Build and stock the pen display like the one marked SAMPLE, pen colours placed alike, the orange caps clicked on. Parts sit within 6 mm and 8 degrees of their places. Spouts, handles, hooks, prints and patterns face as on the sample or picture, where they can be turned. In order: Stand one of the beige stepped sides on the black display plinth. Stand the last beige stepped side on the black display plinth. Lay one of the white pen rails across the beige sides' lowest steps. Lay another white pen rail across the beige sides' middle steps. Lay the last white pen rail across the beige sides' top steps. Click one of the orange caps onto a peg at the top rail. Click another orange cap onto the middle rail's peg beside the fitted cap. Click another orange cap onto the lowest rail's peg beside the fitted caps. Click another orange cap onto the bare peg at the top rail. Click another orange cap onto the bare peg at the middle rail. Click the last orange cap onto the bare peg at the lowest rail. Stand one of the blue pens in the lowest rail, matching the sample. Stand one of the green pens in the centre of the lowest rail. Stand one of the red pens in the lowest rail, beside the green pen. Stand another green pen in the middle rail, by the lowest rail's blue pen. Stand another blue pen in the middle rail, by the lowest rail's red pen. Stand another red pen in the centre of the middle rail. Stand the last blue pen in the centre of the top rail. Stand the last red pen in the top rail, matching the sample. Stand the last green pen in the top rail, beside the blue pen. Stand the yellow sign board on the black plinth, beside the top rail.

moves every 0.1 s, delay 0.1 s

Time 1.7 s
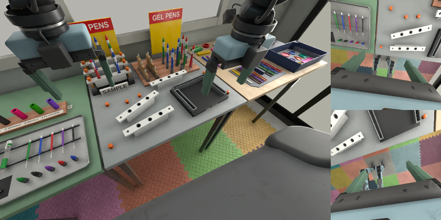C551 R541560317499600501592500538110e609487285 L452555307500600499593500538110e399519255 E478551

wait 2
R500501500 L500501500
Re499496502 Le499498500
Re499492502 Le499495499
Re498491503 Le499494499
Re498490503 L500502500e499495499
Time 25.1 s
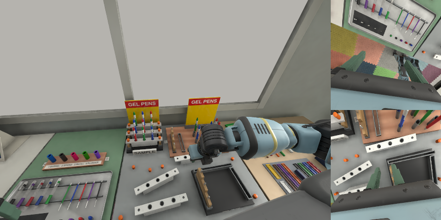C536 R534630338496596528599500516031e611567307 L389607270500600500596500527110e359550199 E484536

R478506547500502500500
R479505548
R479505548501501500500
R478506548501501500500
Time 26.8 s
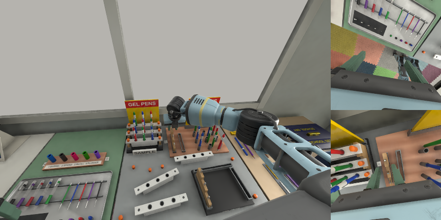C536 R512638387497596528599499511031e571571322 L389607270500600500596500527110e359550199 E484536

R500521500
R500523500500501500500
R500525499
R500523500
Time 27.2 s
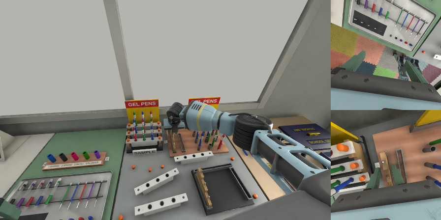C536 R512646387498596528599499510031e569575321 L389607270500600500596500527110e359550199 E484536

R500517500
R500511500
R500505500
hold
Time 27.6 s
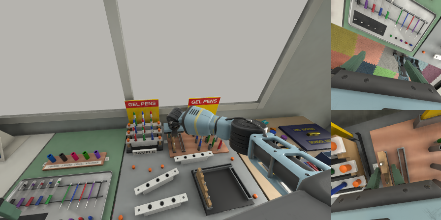C536 R512653387498596528600499510031e566578320 L389607270500600500596500527110e359550199 E484536

hold
R500500500500500500475
hold
hold
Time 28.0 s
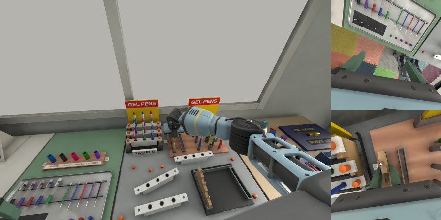C536 R512653387498596528599499510012e566578320 L389607270500600500596500527110e359550199 E484536

hold
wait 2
R500492500
R501484500
R505475496
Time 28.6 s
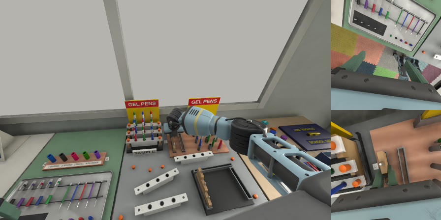C536 R512651387498596528599499510011e568577320 L389607270500600500596500527110e359550199 E484536

R510472488
R521478477500499500500
R530488466
R535496461499499500500
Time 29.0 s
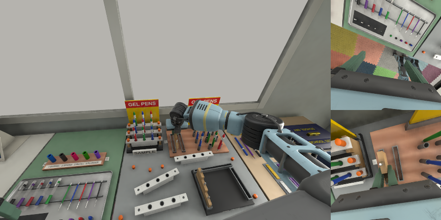C536 R517641381498596529599499511011e579573320 L389607270500600500596500527110e359550199 E484536

R537500459499498500500
R538501459
R539502460499499500500
R540502462499499500500
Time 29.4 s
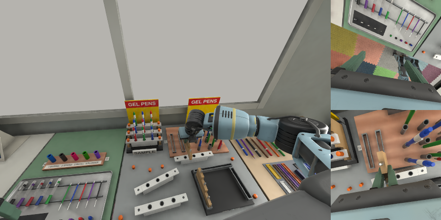C536 R535640362497596529599499513011e606570310 L389607270500600500596500527110e359550199 E484536

R542502464
R543502466499499500500
R544502468500498500500
R546501471
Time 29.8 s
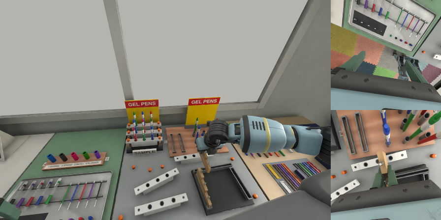C536 R554641347496596528599500515011e624566295 L389607270500600500596500527110e359550199 E484536

R546501473499499500500
R547502474499499500500
R547502475500499500500
R542504477500499500500
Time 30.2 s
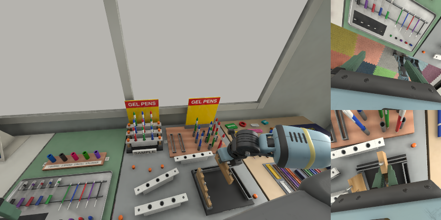C536 R575642334496596528599499517011e638558277 L389607270500600500596500527110e359550199 E484536

R535507481
R523508488
R511508494
R504505499
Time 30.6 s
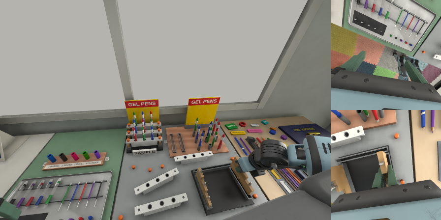C536 R588645328496596528598499518011e642554269 L389607270500600500596500527110e359550199 E484536

R501502500
R500500500500499500500
hold
R500500500
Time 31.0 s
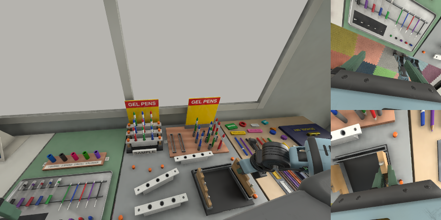C536 R589646327495596528598499518011e642554268 L389607270500600500596500527110e359550199 E484536

hold
hold
R501505500500501500500
R502510500
R501512500
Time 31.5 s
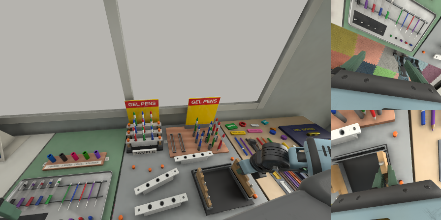C536 R589648327496596528598499517011e641554269 L389607270500600500596500527110e359550199 E484536

R500512500
R500513500
R500509501
hold
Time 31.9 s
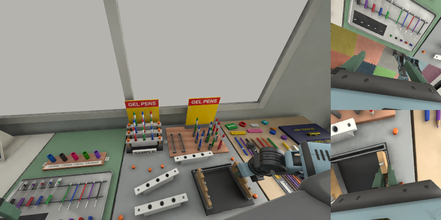C536 R589653327496596528598499518011e641556271 L389607270500600500596500527110e359550199 E484536

hold
hold
hold
R500501500500500500512
hold
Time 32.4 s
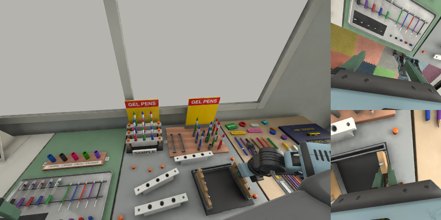C536 R589653327496596528598499518021e641556271 L389607270500600500596500527110e359550199 E484536

hold
hold
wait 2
R500493500
R501484500500500500522
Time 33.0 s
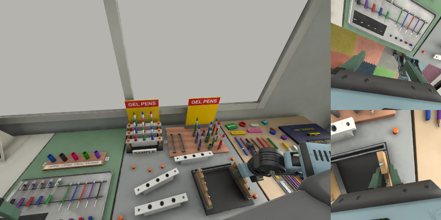C536 R589652327496596528598499518023e641556271 L389607270500600500596500527110e359550199 E484536

R501475501500501501500
R499470501500503501500
R497470501499509501500
R495473502497515501500
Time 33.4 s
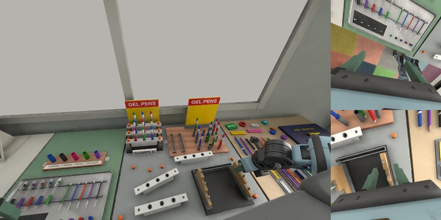C536 R589641327496596528599500514045e642553267 L389607270500600500596500527110e359550199 E484536

R489478505497517502500
R482484509497517502500
R479494511497518502500
R477501512497518502500
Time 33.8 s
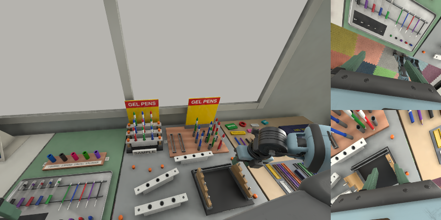C536 R582632331500597524599504484045e640555273 L389607270500600500596500527110e359550199 E484536

R476506511497517502500e485512530
R476508511497517502500e483510530
R476509511497518502500
R477510510497518502500
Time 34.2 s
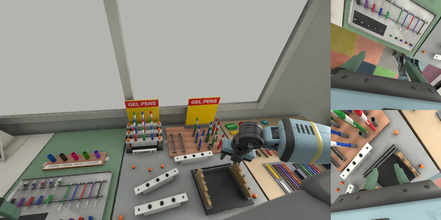C536 R572635335502598519592505461045e635559283 L389608270500600500596500527110e359550200 E484536

R477510511497517502500
R476509511497517502500
R476509511497518502500
R476510511498518502500
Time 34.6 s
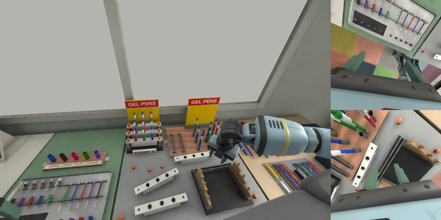C536 R560640341504599513575505434045e623566297 L389608270500600500596500527110e359550200 E484536

R477510511498517502500
R476509511497517503500
R476509511497517503500
R476509510497517502500
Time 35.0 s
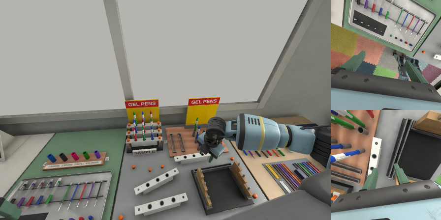C536 R550645346503600508555505416045e613571304 L389608270500600500596500527110e359550200 E484536

R476509511498518502500
R476509511498518502500
R476509511497517502500
R477509510497516502500
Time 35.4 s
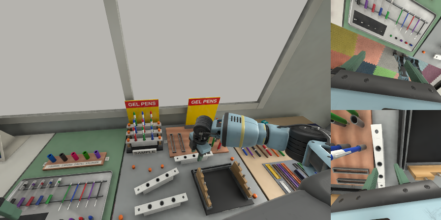C536 R539649350502600502530502405045e602576310 L389608270500600500596500527110e359550200 E484536

R482507508498511502500
R488504505500506501500
hold
R499501501
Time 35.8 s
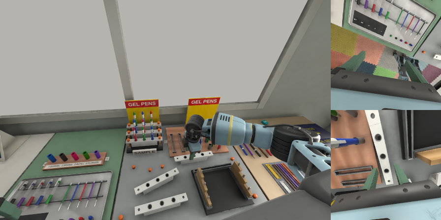C536 R533651353500600501518501402045e597578312 L389608270500600500596500527110e359550200 E484536

R500500501500500500500
R500500500
hold
hold
R500507501e498499502
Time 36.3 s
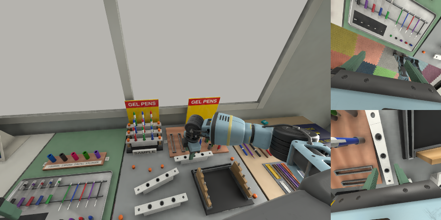C536 R533651353500600501518501402045e597578312 L389608270500600500596500527110e359550200 E484536

R500514502
R500518501500501500500
R500519500
R500516500
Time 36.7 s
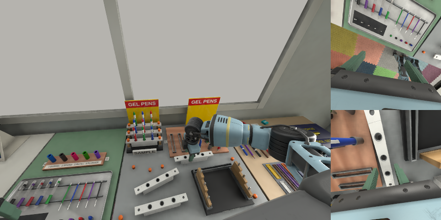C536 R533657353500600501517501402045e595581312 L389607270500600500596500527110e359550199 E484536

R500509500
R500504500
hold
hold
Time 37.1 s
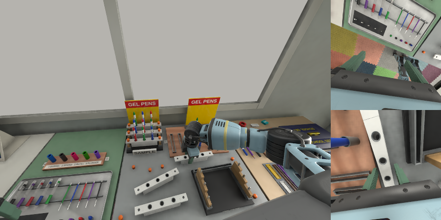C536 R533661353500600501518501402045e594582312 L389607270500600500596500527110e359550199 E484536

R500500500500500500474
hold
hold
hold
hold
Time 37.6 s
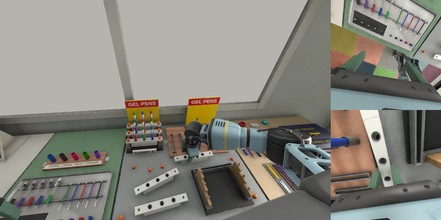C536 R533661353500600501518501402027e594582312 L389608270500600500596500527110e359550199 E484536

hold
R500493500
R500485500500500500490
R500472500
R500462499
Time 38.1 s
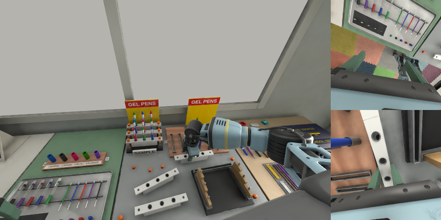C536 R533656353500600501518501402027e596579312 L389607270500600500596500527110e359550199 E484536

R501454498
R504453494
R510458483
R517466472
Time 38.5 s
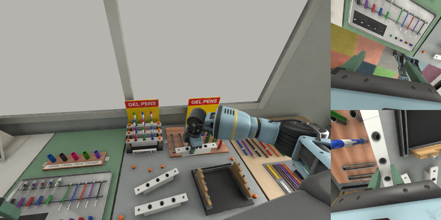C536 R535636351500600501518501402027e603571312 L389608270500600500596500527110e359550199 E484536

R522477464
R525487458
R526492456
R526493456
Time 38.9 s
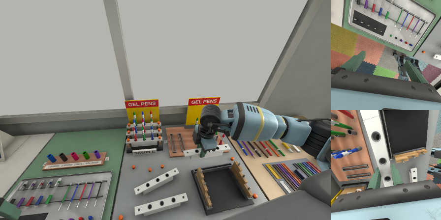C536 R544627334500600501518501402027e617566302 L389608270500600500596500527110e359550199 E484536

R526494456
R525495456
R524502459499500499500
R521512464
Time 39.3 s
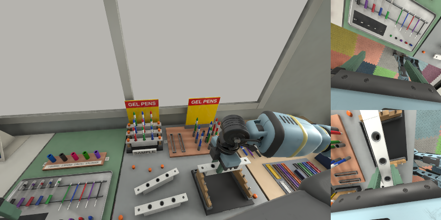C536 R556625315500600502518502402027e630562289 L389607270500600500596500527110e359550199 E484536

R515526473499500500500
R509537484
R504540493e499508500
R501536498
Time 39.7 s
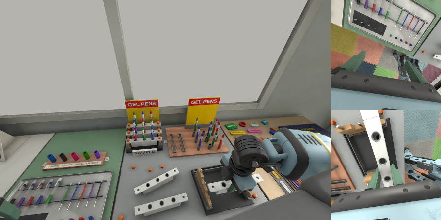C536 R562638305501600500518500402027e633564285 L389608270500600500596500527110e359550200 E484536

R500524500
R500514499
R500506500
hold
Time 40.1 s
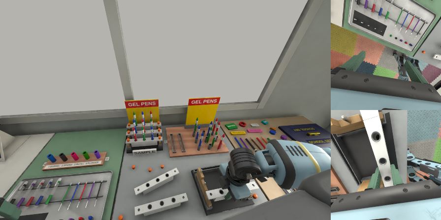C536 R562647305501600500518500402027e632566285 L389608270500600500596500527110e359550199 E484536

hold
hold
hold
R499504500
R498510501
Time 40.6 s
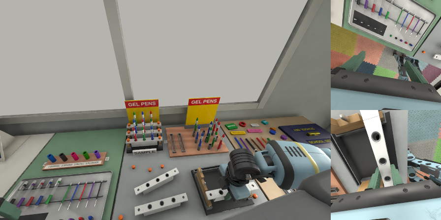C536 R562648305501600501518500402027e632567286 L389608270500600500596500527110e359550200 E484536

R498513501
R499513500500499499500
R500511500
R500508500500500500500
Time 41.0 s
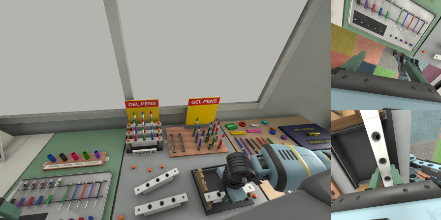C536 R561654305502600500519500402027e630569287 L389608270500600500596500527110e359550199 E484536

hold
hold
hold
R500500500500500500510
R500500500500500500509
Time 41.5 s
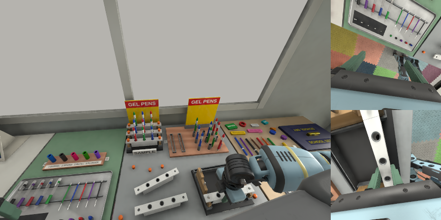C536 R561655305501600500518500402027e630570287 L389608270500600500596500527110e359550200 E484536

hold
hold
hold
hold
R500494500
